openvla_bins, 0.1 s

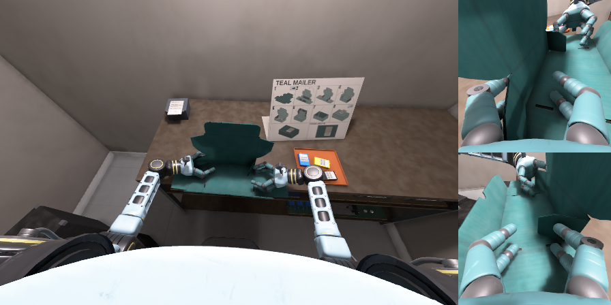R 118 107 671, -89 8 45, 22 -80 56, 55, tips 19 -35 131, 19 37 131, -19 35 131, -19 -35 131. L -90 50 709, 92 -9 38, 23 91 -35, 54, tips 19 35 131, 19 -35 131, -19 -35 131, -19 35 131. Base. Head 4 56. Camera 1453, 0 -56 -83

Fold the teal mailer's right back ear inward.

120 123 131 128 132 136 123 128 128 128 128 128 128 128 128 128 128 128 128 128 128 128 128 128 128 118 128 128 128 128 128 128 128 128 128 128 128 128 128 128 128 128 128
